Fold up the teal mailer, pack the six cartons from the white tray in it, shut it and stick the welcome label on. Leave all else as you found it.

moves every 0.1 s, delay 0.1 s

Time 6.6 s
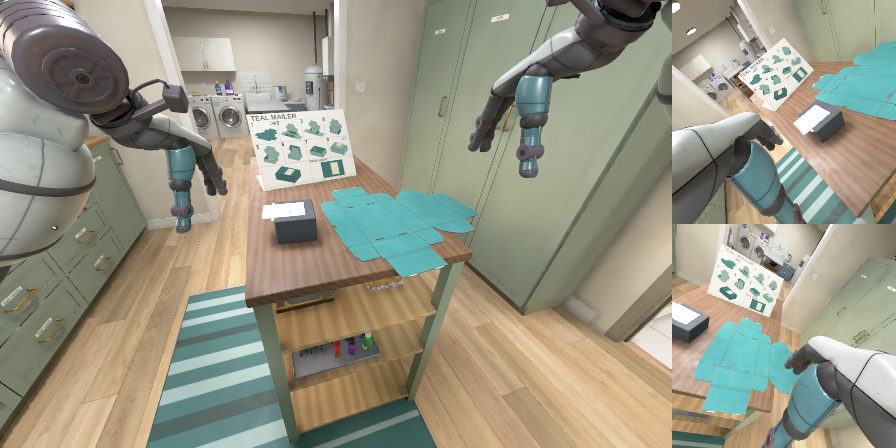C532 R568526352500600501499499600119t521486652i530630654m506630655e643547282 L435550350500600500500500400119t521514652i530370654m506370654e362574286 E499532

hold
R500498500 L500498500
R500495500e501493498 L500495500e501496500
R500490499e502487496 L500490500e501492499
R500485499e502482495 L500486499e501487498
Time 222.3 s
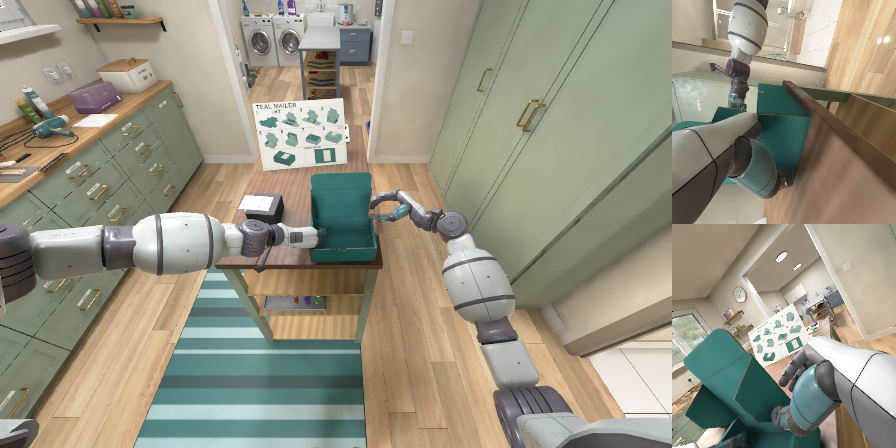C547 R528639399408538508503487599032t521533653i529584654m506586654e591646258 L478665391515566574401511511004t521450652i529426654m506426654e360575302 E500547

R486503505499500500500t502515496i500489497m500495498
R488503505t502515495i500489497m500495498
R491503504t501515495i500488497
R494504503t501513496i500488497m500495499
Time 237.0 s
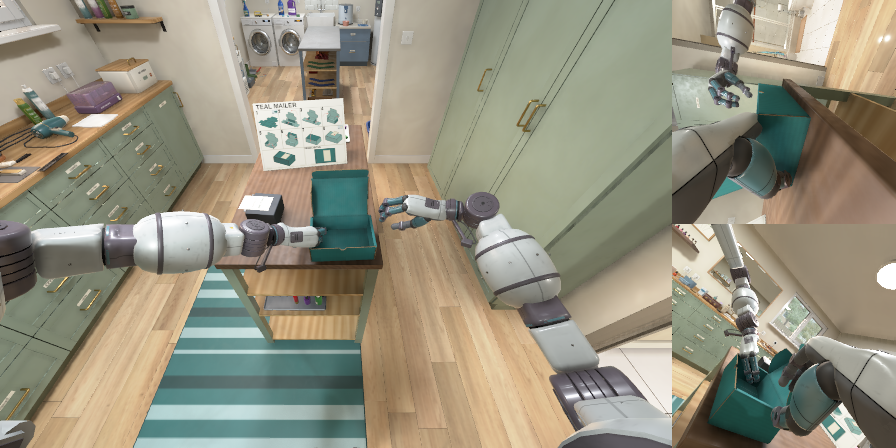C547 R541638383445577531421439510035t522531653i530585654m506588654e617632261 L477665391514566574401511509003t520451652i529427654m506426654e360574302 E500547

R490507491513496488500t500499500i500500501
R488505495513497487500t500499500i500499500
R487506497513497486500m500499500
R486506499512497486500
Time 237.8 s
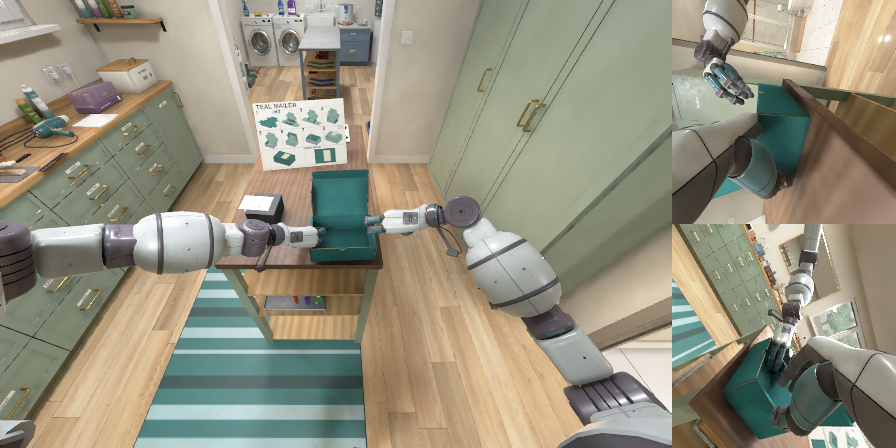C547 R532642380472577557404476486033t522531653i530584654m506585654e620630259 L477665391514566574401511509003t520451652i529427654m506426654e360574302 E500547

R492526517508500493500t500502500
R495535524505501496500t500505499i500497499m500498499
R497534525t500502500i500498500m500498500
R498528523t500504499i500498500
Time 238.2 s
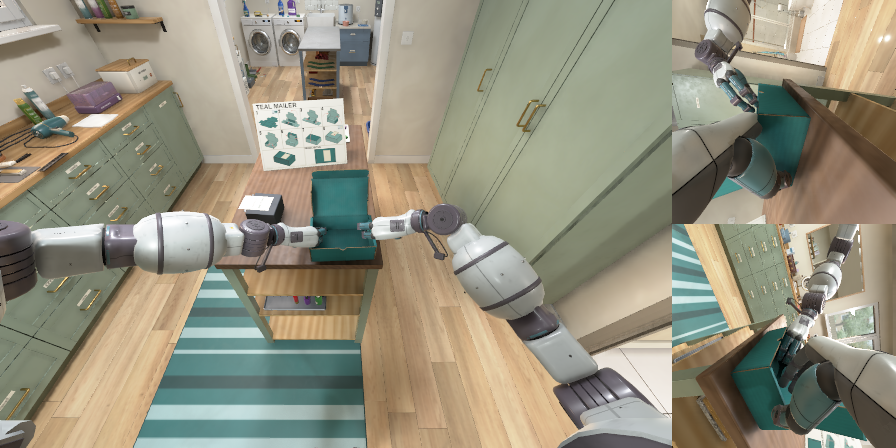C547 R529653387479573565402487484027t522535653i530582654m506583654e614633262 L477665391514566574401511509003t520451652i529427654m506426654e360574302 E500547

R499524520t500499501i500501501m500500501
R499522518t499500500i500498500m500498500
R499514512t500505499i500496499m500498499
R499506505t500501500i500499500m500498500
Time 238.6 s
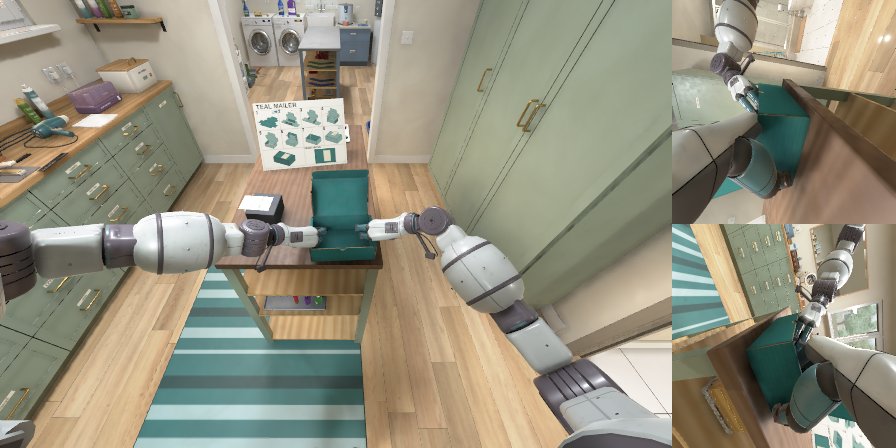C547 R529662395479573565402487484025t521535653i530581654m506582655e610634266 L477665391514566574401511509003t520450652i529427654m506426654e360574302 E500547

Rt500503500i500499500m500499500
Rt500506499i500497500m500498500
Rt500501500i500499500m500498500
R500502502500500500500t500502500i500499500
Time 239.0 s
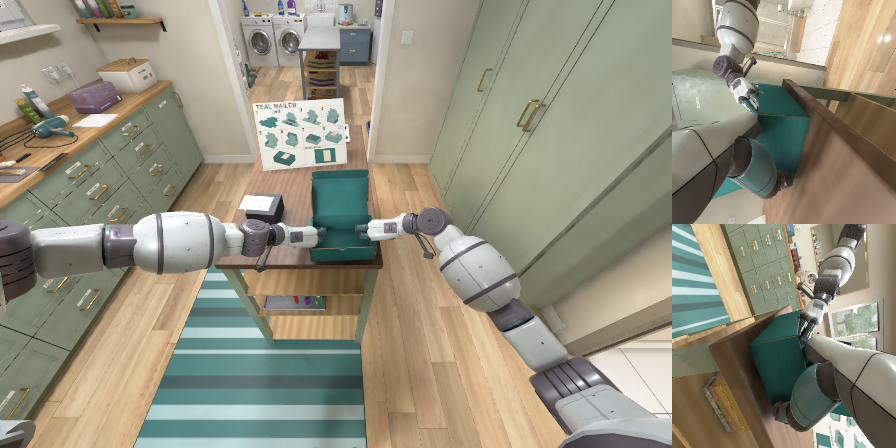C547 R529662395479573565402487484017t522541652i529578654m506580654e610634266 L477665391514566574401511509004t520451652i529427654m506426654e360575302 E500547

Rt501506499i500496499m500497499
Rt501511497i500493498m500496498
Rt500498501i500501501m500499501
Rm500502501
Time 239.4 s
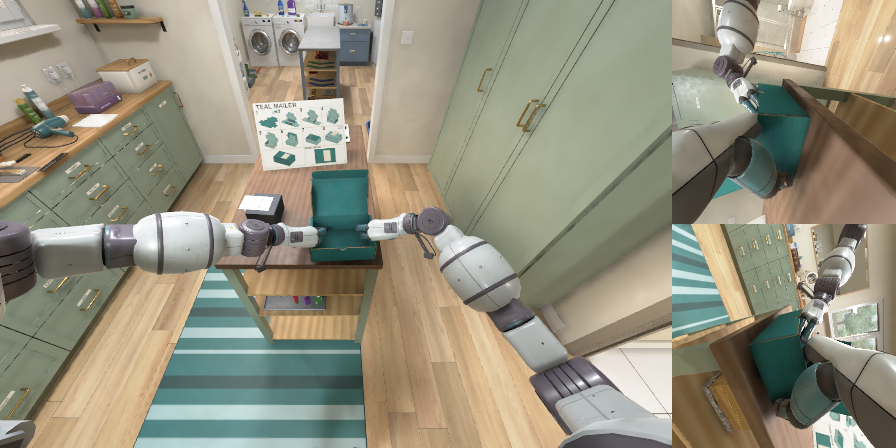C547 R529662395479573565402487484010t522544652i529574653m506576653e610634266 L477665391514566574401511509003t520451652i529427654m506426654e360575302 E500547

Rt500501500i500502501m500501501
Rt501510497i500494498m500497498
Rt501512497i500492498m500495499
Rt502516495i500490497m500494498
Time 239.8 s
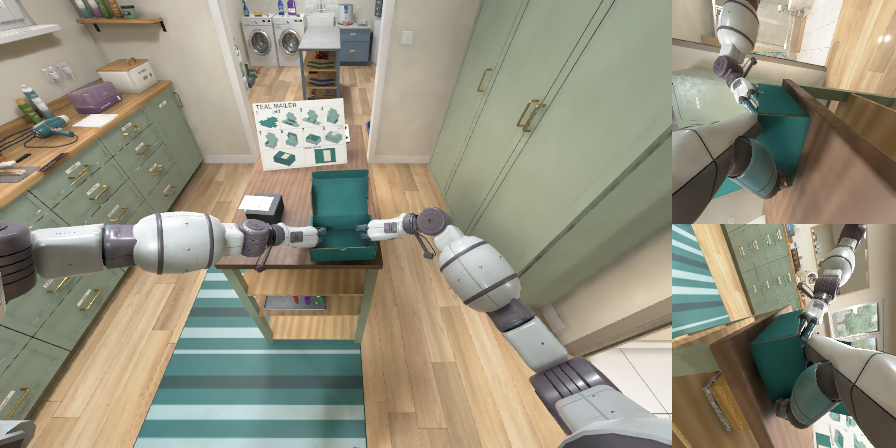C547 R529663395479573565402487484008t522545652i529573653m506575653e610634266 L477665391514566574401511509003t520451652i529427654m506426654e360575302 E500547

R499502501t502518494i500491497
Rt502516494i500493497
Rt502518494i500490497m500496499
Rt502520492i500489496m500495498
Rt502521492i500488496
R498502501i499488495m500495498
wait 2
R498502501 L501511500t503482493i500511496m500505498
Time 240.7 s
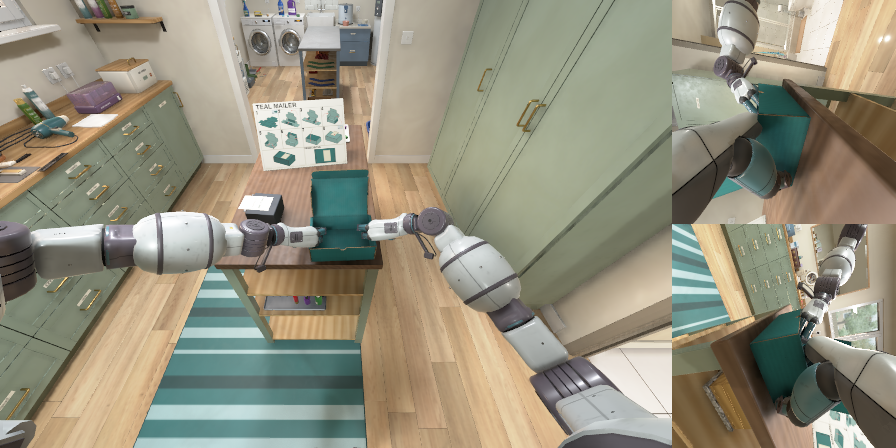C547 R530663395479573565402487484004t521547652i529571653m506572653e610634266 L477665391514566574401511509004t520451652i529427654m506426654e360575302 E500547

L500510500506501501500t501494498i500504499m500502499
L500508500506500501500t500501500i500499500m500499500
L500507500
L500506500
L499504500505500501500
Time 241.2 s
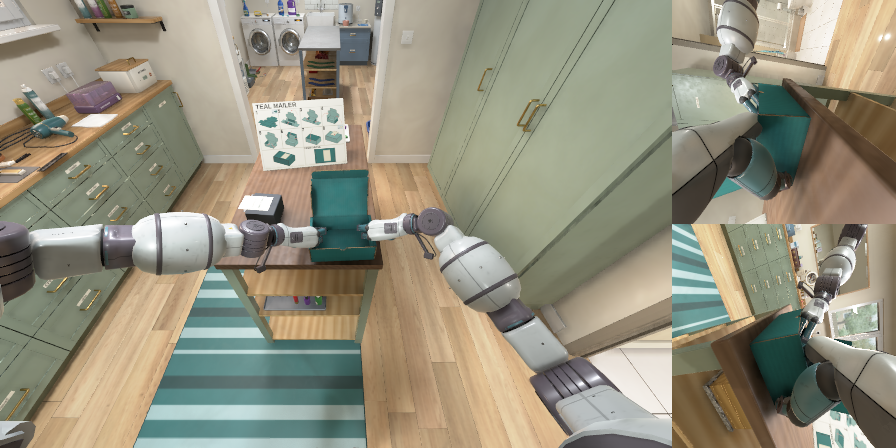C547 R529663395479573565402487484004t521547652i529571653m506572653e610634265 L477665391513566574401510509007t520452653i529425654m506425654e359574301 E500547

L499503501t500501500i500499500m500498500
L499501499505500500500
L500492492503500500500t500506500i500495500m500495500
L501483483500500500500t500505500i500498500m500499500
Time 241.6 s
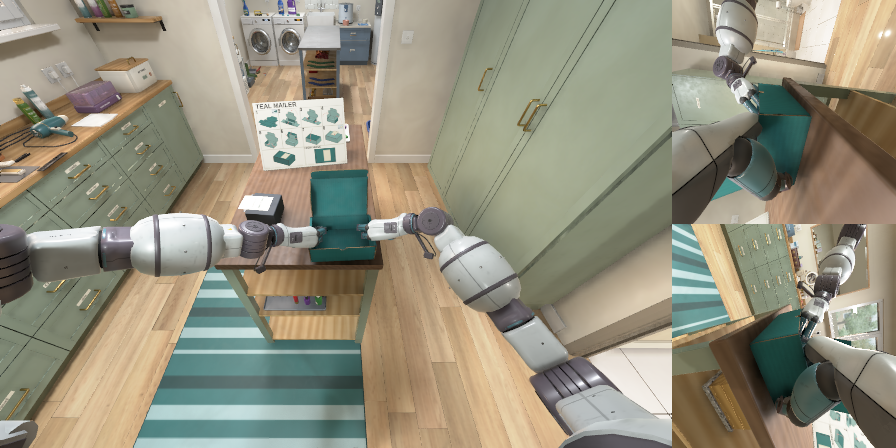C547 R529663394479573565402487484004t521547652i529571653m506572653e610634265 L477663389512564576401510508011t520454653i529423654m506422654e358574300 E500547

L503475478498500499500t500508500i500496500m500496500
L503474475496500499500t501505500m500499500
L502468473493499500500t501507500i501495500m500495500
L500462473491498499500t501504500i501497500m500497500
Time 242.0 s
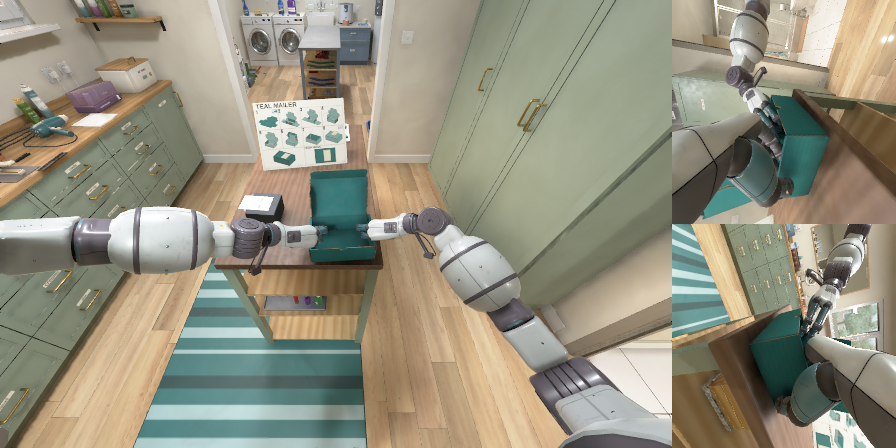C547 R529662395479573565402487484004t521547652i529571653m506572653e610634265 L477651380513568572401511507023t521462653i529418654m506419654e354561300 E500547

L492463480490495498500t500506500i500494500m500494500e492449499
L484469488489490496500i500497500m500497500e490458493
L477470498490486495500t500506500i500494500m500494500
L472474503490484495500i500497500m500497500
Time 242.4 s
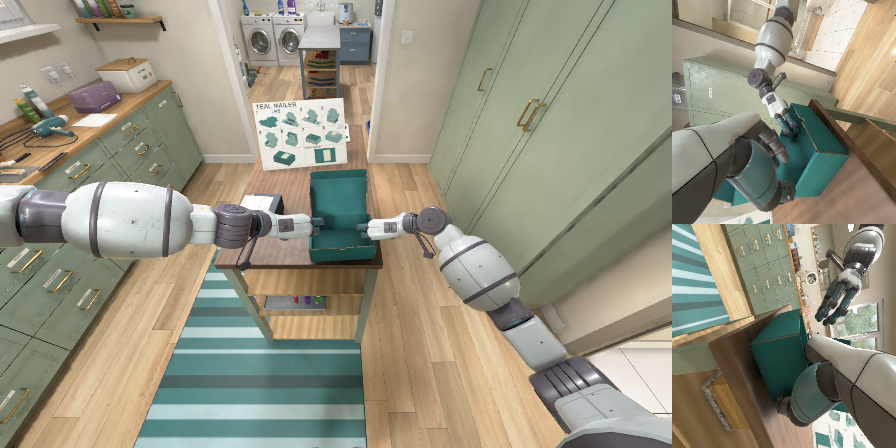C547 R529663395479573565402487484004t521547652i529571653m506572653e609634266 L471637375508577564402516493034t521468653i530413654m506413654e349544297 E500547

L470474506491483495500t501505500i500496500m500496500
L470474506492482494500
L471474505492482494500i500499500m500499500
L470475506491482495500t500503500i500499500
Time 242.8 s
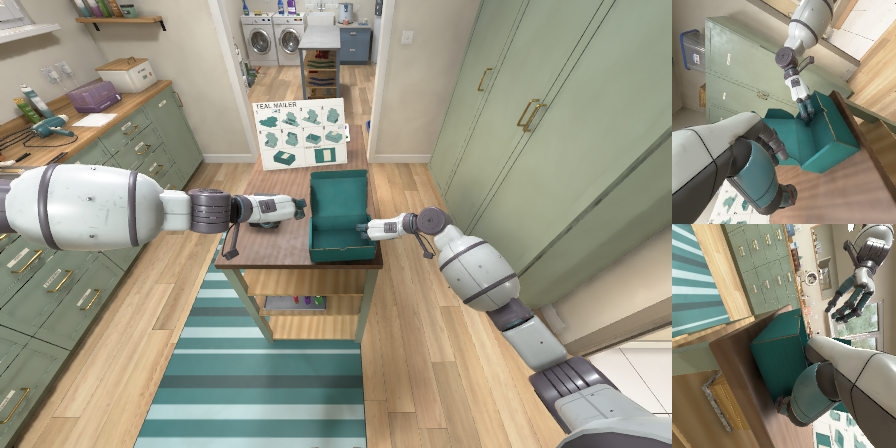C547 R529663395479573565402487484004t521547652i529571653m506572653e610634265 L459626376499584555408521466042t522472653i530409654m506410654e343537288 E500547

L470474507491482495500i500501500e491478484
L470475506492482495500t500503500i500499500m500499500e492480484
R500502499 L470474506492482495500t500502501
L470474506492483495500t500502501i500498500m500498500
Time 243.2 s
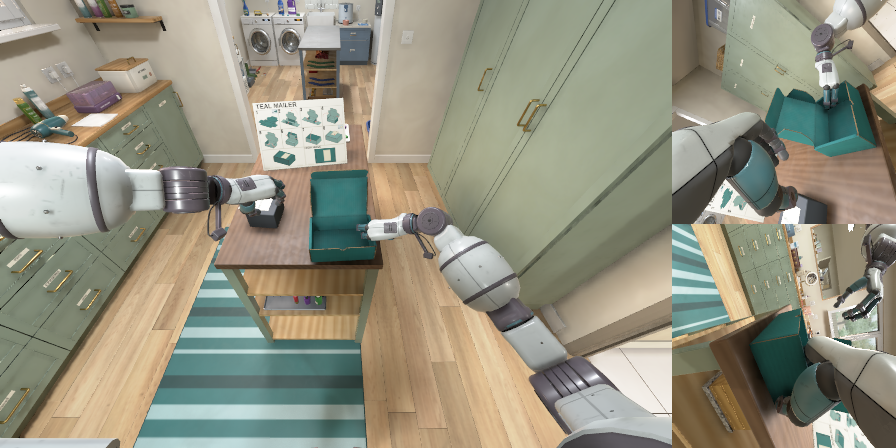C547 R529663395479573565402487484004t521547652i529571653m506572653e610634265 L446615379493590543422522442046t521475653i530409654m506409654e339529281 E500547

L470473507492483495500e492491483
L470474507492482495500t500501500i500498500m500498500e493493484
L469475507491482495500t500502500m500498500e494493486
R500499500 L470473507492482495500t500501500m500499500e495489486
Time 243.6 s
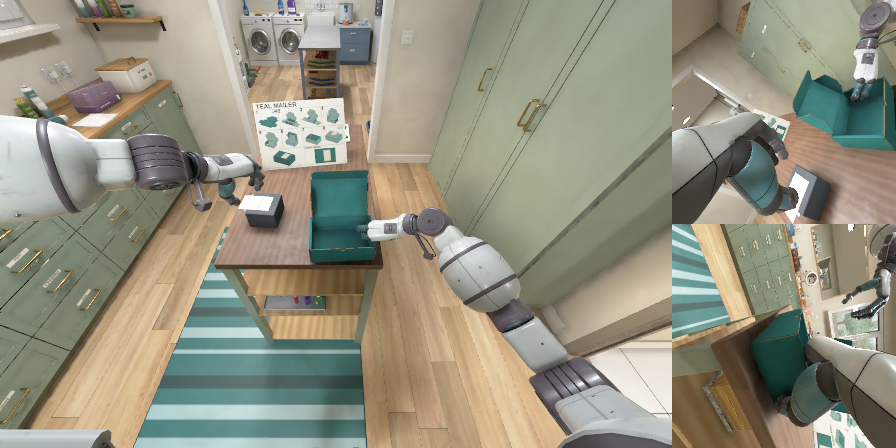C547 R529663395479573565402487484004t521547652i529571653m506572653e610634265 L433604381491595530441519422050t521477653i530407654m506407654e336525274 E500547

R500497499 L469475506492483495500t500502500i500498500m500498500e496491488
R500488501 L469472507492483495500i500499500m500499500e496490488
R500485499 L469475506491482495500t500502500i500498500m500498500e497492491
R500481500 L469474507492482495500i500499500m500499500e498492492
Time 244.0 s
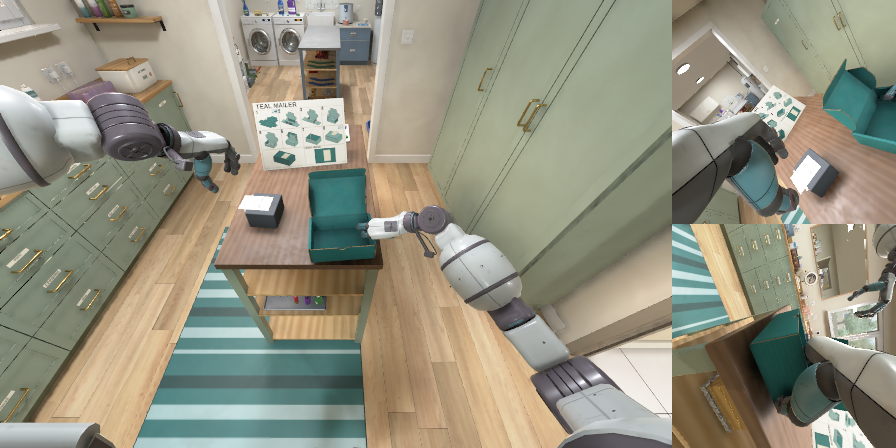C547 R529659395479573565402487484004t521547652i529571653m506573653e611633266 L420593383493598516464513408053t521479653i530405655m506405654e334521269 E500547

R500481500t504520493m501493497 L469474507492482495500t500503500i500498500m500498500
R500482500 L469474507492483495500t500501500i500499500m500499500
R500481500 L469474506492483495500t500503500i500497500m500497500
R500483500 L471476506492484495500i500498500m500498500
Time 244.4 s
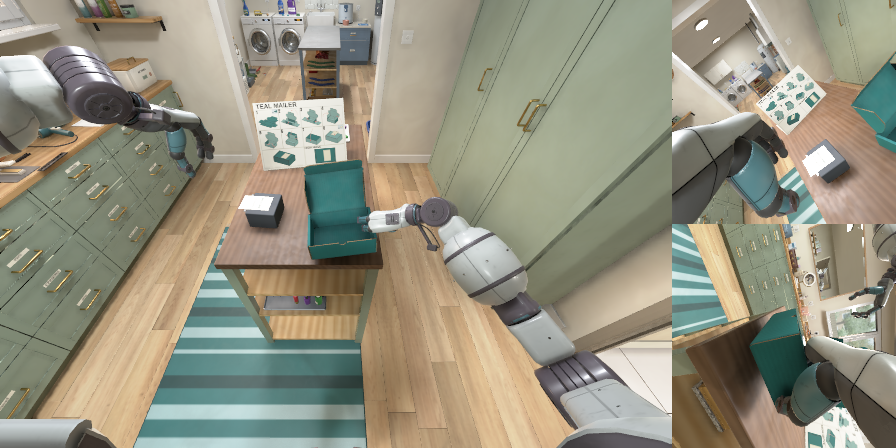C547 R529651395480573565402487484005t521548652i529571653m506574654e612631268 L407582386498600503489503401057t521481653i530403654m506403655e334519266 E500547

R500489500 L481484504495489498500
hold
hold
hold
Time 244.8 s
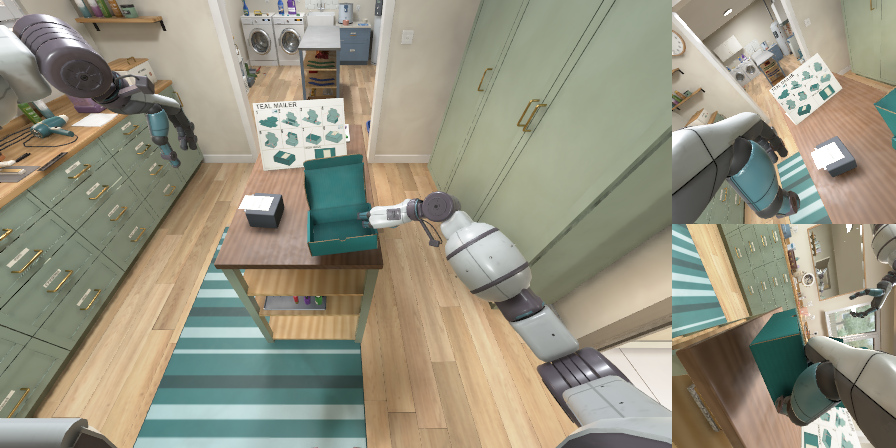C547 R529648395480573565402487484005t521548652i529571653m506574654e613630268 L402578387500600499499499400060t521482653i530402654m506402655e334518266 E500547

L500500500500500500500
hold
R499500499
R499498498
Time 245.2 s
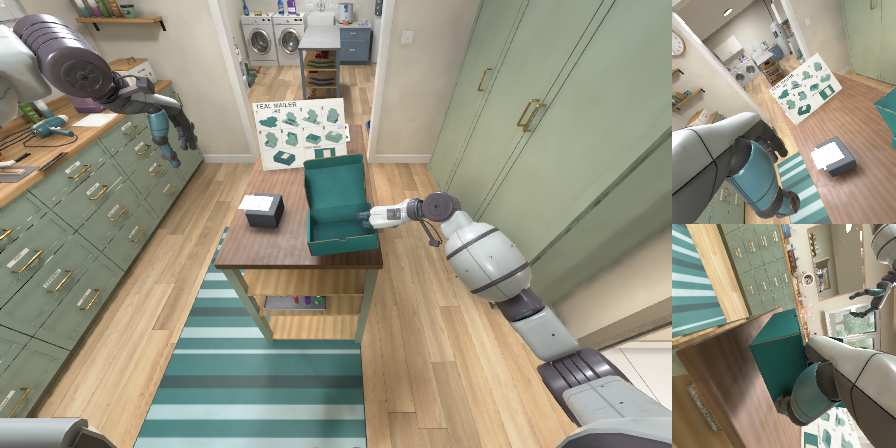C547 R529648395479573565402487484005t521548652i529571653m506574654e613630268 L402578387500600499499499400060t521482653i530402654m506402655e334518266 E500547

hold
hold
hold
R516492514500501502500
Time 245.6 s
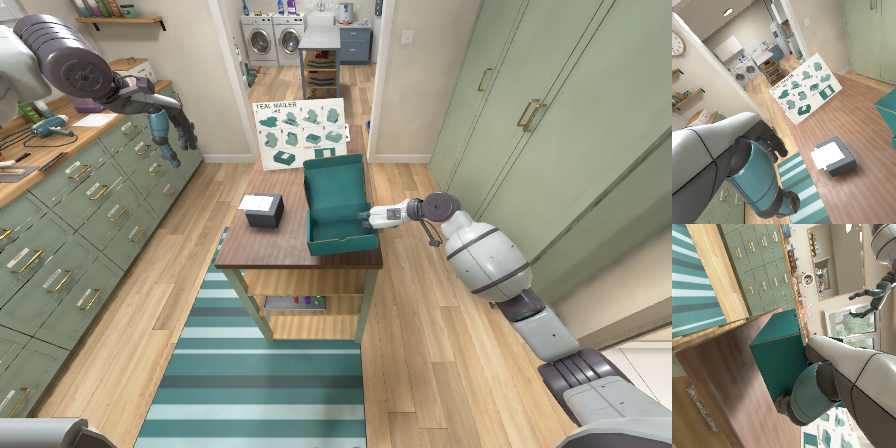C547 R529648394479573565402487484005t521548652i529571653m506574654e613630268 L402578387500600499499499400060t521482653i530402654m506402655e334518266 E500547

R532483530501502503500
R541478539501503503500m500491496
R540481537500503503500
R539481537500503503500
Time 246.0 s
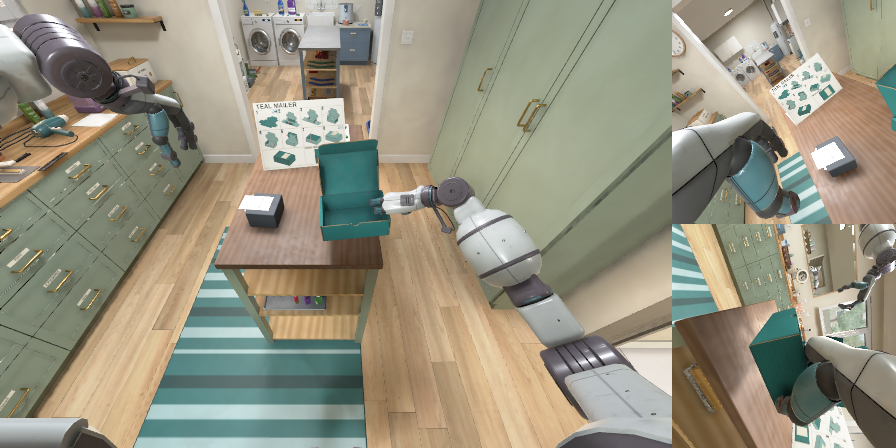C547 R544640408479572566402483487005t521548652i529571653m506574654e615625275 L402578387500600499499499400060t521482653i530402654m506402655e334518266 E500547

R539479537501504503500 L500500500
R538480536501504503500
R536482534501503503500
R523488522500502502500
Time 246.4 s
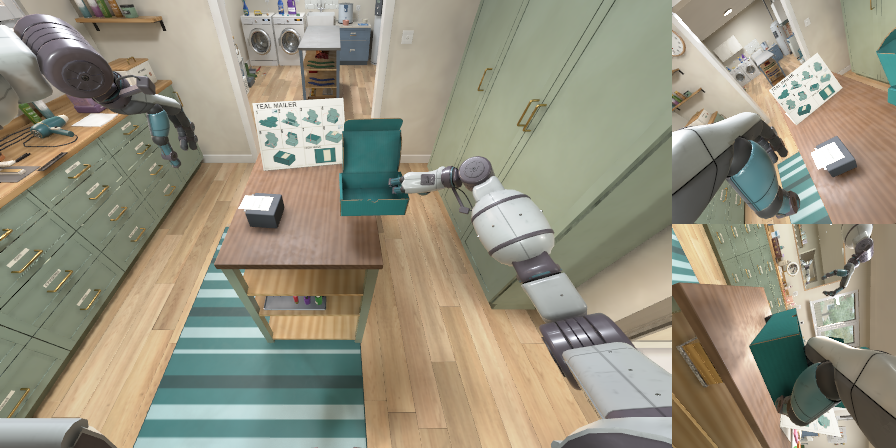C547 R560632423478570568403479491004t521548652i529571653m506574654e615619285 L402578387500600499499499400060t521482653i530402654m506402655e334518266 E500547

hold
hold
hold
hold
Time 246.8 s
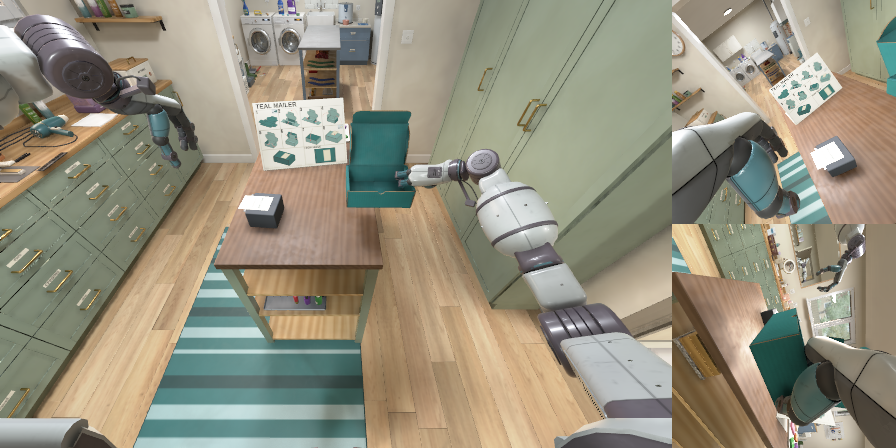C547 R562631425478570568403478492004t521548652i529571653m506573654e615618286 L402578387500600499499499400060t521482653i530402654m506402655e334518266 E500547

hold
R501501500
R501501501
hold
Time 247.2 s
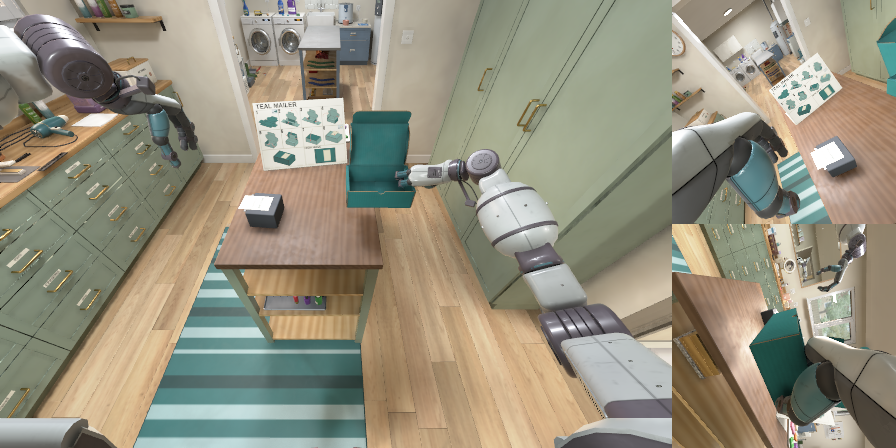C547 R562631425479570568403478492004t521548652i529571653m506573654e615618286 L402578387500600499499499400060t521482653i530402654m506402655e334518266 E500547

R500500500t505520492i500488496
hold
hold
hold
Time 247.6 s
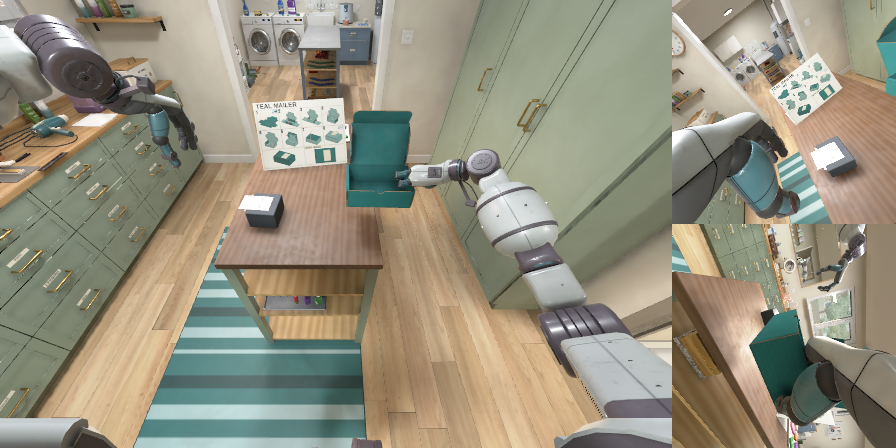C547 R562631425479570568403478492004t521548652i529572653m506573654e615618286 L402578387500600499499499400060t521482653i530402654m506402655e334518266 E500547

B500501499
B499503498
B499506497
B499508496
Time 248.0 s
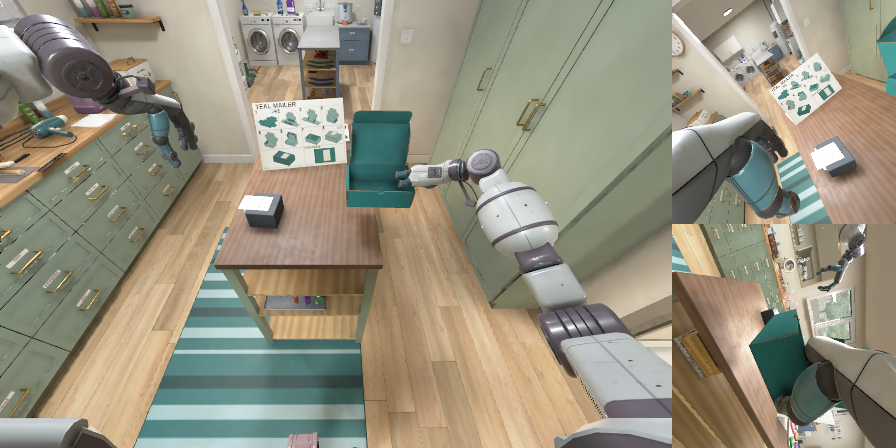C547 R562631425479570568403478492004t521548652i529572653m506573654e614618286 L402578387500600499499499400060t521482653i530402654m506402655e334518266 E500547

B499509495
B498510494
B498512493
B497514492
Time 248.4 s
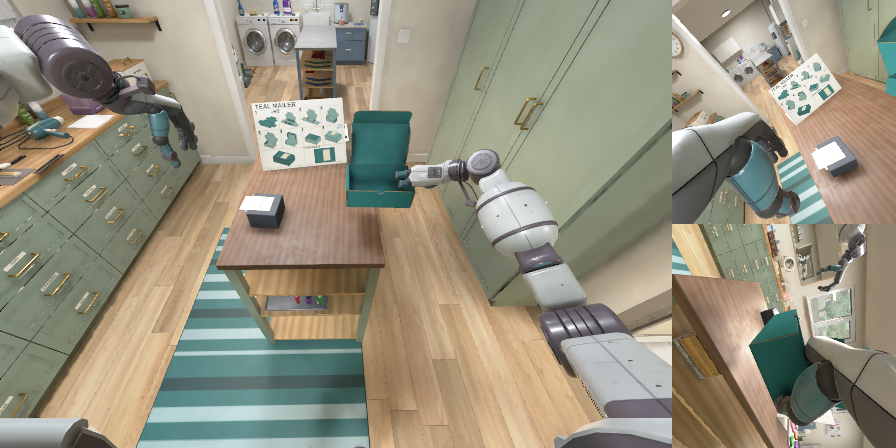C547 R562631425479570568403478492004t521548652i529572653m506573654e615618286 L402578387500600499499499400060t521482653i530402654m506402655e334518266 E500547

B497516491
B497518490
B497520489
B496521488
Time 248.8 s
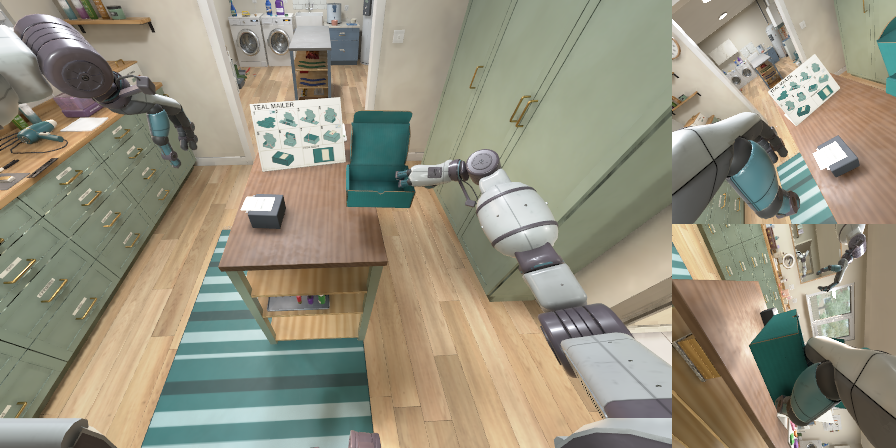C547 R562631425479570568403478492004t521548652i529572653m506573654e615618286 L402578387500600499499499400060t521482653i530402654m506402655e334518266 E500547

B496522487
B496524487
B496525486
B496527485
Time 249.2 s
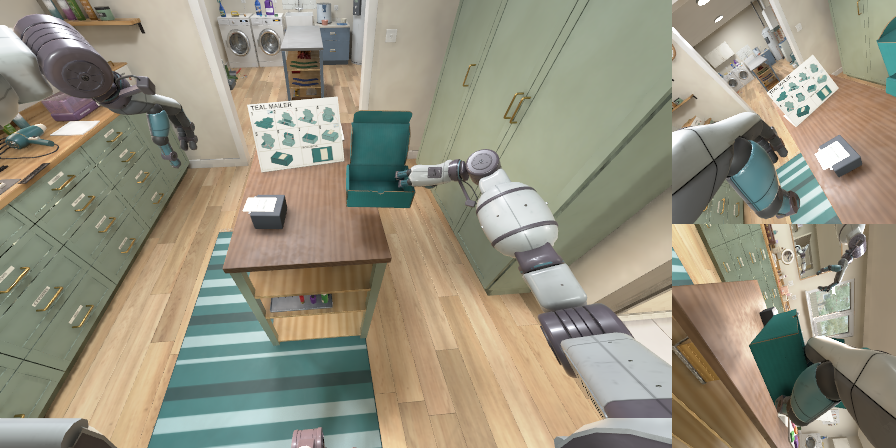C547 R562631425479570568403478492004t521548652i529572653m506573654e614618286 L402578387500600499499499400060t521482653i530402654m506402655e334518266 E500547

B495528484
B495530483
B495531482
B495533482
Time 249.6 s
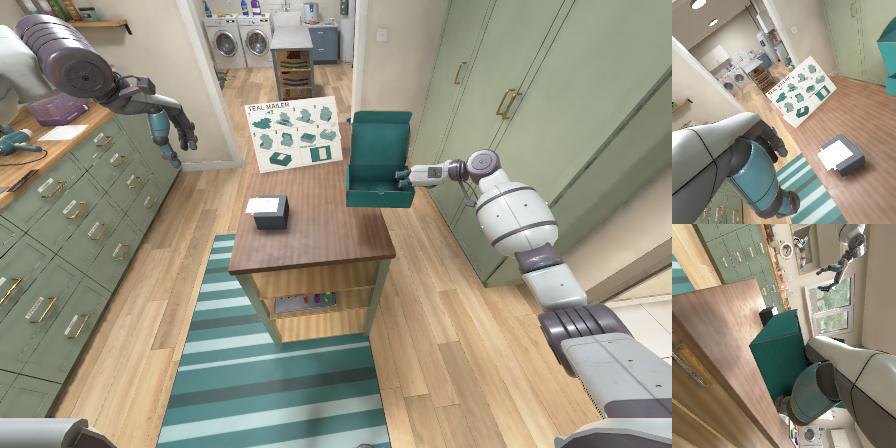C547 R562631425479570568403478492004t521548652i529572653m506573654e616618287 L402578387500600499499499400060t521482653i530402654m506402655e335518265 E500547

B494534481
B494535480
B494535480
B495536480
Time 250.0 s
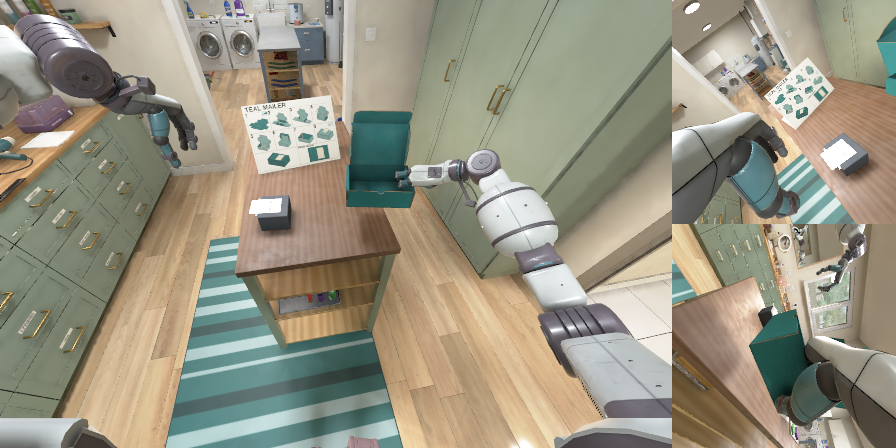C547 R562631425479570568403478492004t521548652i529572653m506573654e615618286 L402578387500600499499499400060t521482653i530402654m506402655e334518266 E500547

B494537479
B494539478
B494540478
B494540477
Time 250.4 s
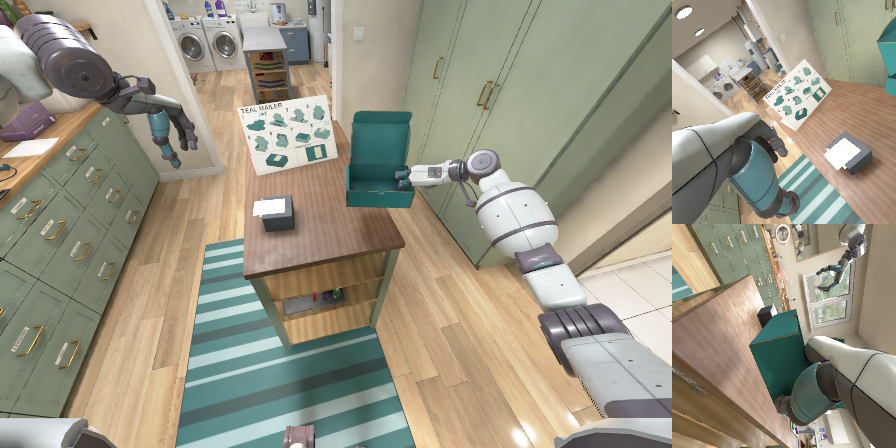C547 R562631425479570568403478492004t521548652i529572653m506573654e614618286 L402578387500600499499499400060t521482653i530402654m506402655e334518266 E500547

B493540477
B493541477
B493542477
B494542476
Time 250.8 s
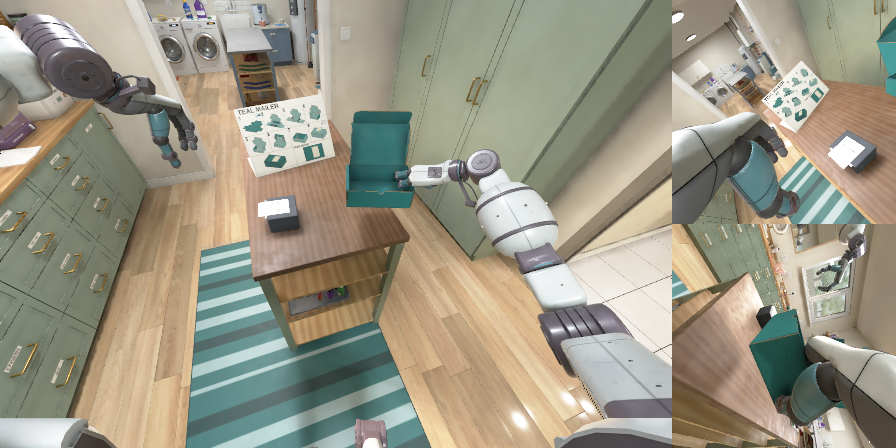C547 R562631425479570568403478492004t521548652i529572653m506573654e614618286 L402578387500600499499499400060t521482653i530402654m506402655e334518266 E500547

Rt505519493i500487495m500491495 B494543476
B493543476
B493543476
B493543475
